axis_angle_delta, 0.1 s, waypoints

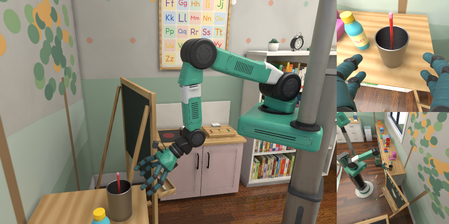R 400 464 831, 47 64 -60, 81 -59 0, 108, tips 18 -62 147, 18 62 147, -18 62 147, -18 -62 147. Camera -89 984 1321, 56 -77 -30, -81 -58 0

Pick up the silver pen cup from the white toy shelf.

position: 0.9 1.4 -1.4; rotation: 0.05 0.98 0.21 0.5; gripper: 10.8; thumb: 0.0 0.0 0.0; index: 0.0 0.0 0.0; middle: 0.0 0.0 0.0; ring: 0.0 0.0 0.0
